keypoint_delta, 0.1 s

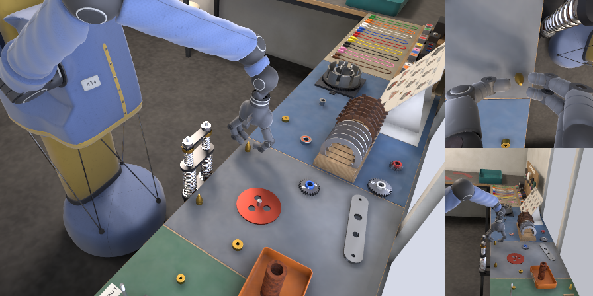R 118 752 835, -8 100 4, -82 -9 57, 29, tips 0 -26 158, 15 25 160, -15 25 160. Base. Camera 782, 2 68 73, 100 -3 0

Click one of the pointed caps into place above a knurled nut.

R500519499495500503504501497t500502500i500496500m500496500 B500500500
